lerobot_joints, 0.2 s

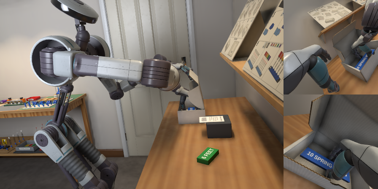R joints 106 7 -104 100 38 -84 103, 651 217 31, 3 1 -100, 100 0 3, 42, tips 21 25 154, 30 87 155, 6 88 154. L joints 18 45 27 121 73 -62 -19, 612 447 178, 38 -18 -91, -82 39 -42, 99, tips 21 2 153, 30 -117 155, 6 -118 155. Torso joints 449. Base. Camera 706 -1168 495, -24 94 -23, 97 22 -13
{"right_j1.pos": 105.6, "right_j2.pos": 7.1, "right_j3.pos": -103.7, "right_j4.pos": 100.3, "right_j5.pos": 37.8, "right_j6.pos": -83.7, "right_j7.pos": 102.9, "right_grip.pos": 36, "right_thumb_x.pos": 21.3, "right_thumb_y.pos": 24.9, "right_thumb_z.pos": 153.6, "right_index_x.pos": 30.0, "right_index_y.pos": 87.4, "right_index_z.pos": 154.8, "right_middle_x.pos": 5.8, "right_middle_y.pos": 88.1, "right_middle_z.pos": 154.1, "left_j1.pos": 17.5, "left_j2.pos": 45.0, "left_j3.pos": 26.9, "left_j4.pos": 120.8, "left_j5.pos": 73.1, "left_j6.pos": -62.0, "left_j7.pos": -19.0, "left_grip.pos": 83, "left_thumb_x.pos": 21.3, "left_thumb_y.pos": 2.0, "left_thumb_z.pos": 153.2, "left_index_x.pos": 30.1, "left_index_y.pos": -117.4, "left_index_z.pos": 154.8, "left_middle_x.pos": 5.9, "left_middle_y.pos": -117.9, "left_middle_z.pos": 154.6, "t1.pos": 448.7, "forward.pos": 0.0, "left.pos": 0.0, "turn_left.pos": 0.0}

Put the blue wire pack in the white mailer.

{"right_j1.pos": 107.0, "right_j2.pos": 7.2, "right_j3.pos": -102.1, "right_j4.pos": 102.4, "right_j5.pos": 39.4, "right_j6.pos": -86.3, "right_j7.pos": 103.0, "right_grip.pos": 42, "right_thumb_x.pos": 21.3, "right_thumb_y.pos": 20.3, "right_thumb_z.pos": 153.6, "right_index_x.pos": 30.0, "right_index_y.pos": 93.0, "right_index_z.pos": 154.8, "right_middle_x.pos": 5.8, "right_middle_y.pos": 94.1, "right_middle_z.pos": 154.1, "left_j1.pos": 17.5, "left_j2.pos": 45.0, "left_j3.pos": 27.0, "left_j4.pos": 120.9, "left_j5.pos": 73.1, "left_j6.pos": -62.0, "left_j7.pos": -18.9, "left_grip.pos": 84, "left_thumb_x.pos": 21.5, "left_thumb_y.pos": 2.1, "left_thumb_z.pos": 153.6, "left_index_x.pos": 30.1, "left_index_y.pos": -117.6, "left_index_z.pos": 154.7, "left_middle_x.pos": 5.9, "left_middle_y.pos": -117.7, "left_middle_z.pos": 154.6, "t1.pos": 448.7, "forward.pos": -0.2, "left.pos": 0.2, "turn_left.pos": 0.0}
